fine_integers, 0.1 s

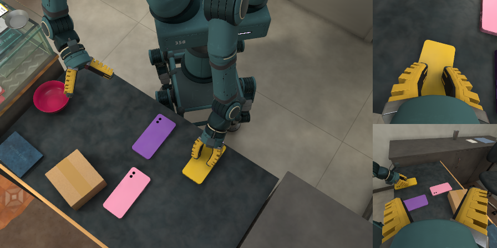R 384 -401 279, 86 33 -40, 44 -88 20, 87. L 557 -106 27, 51 -42 -75, -63 -77 0, 30. Camera 967 -230 1237, -41 7 -91, 17 99 0
38371,-40100,27932,-24453,-7483,-16788,8700,55696,-10632,2694,25773,-9191,9753,2968

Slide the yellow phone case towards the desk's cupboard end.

38421,-40081,27925,-24456,-7481,-16778,8699,59498,-8943,2496,25662,-9140,9912,2784
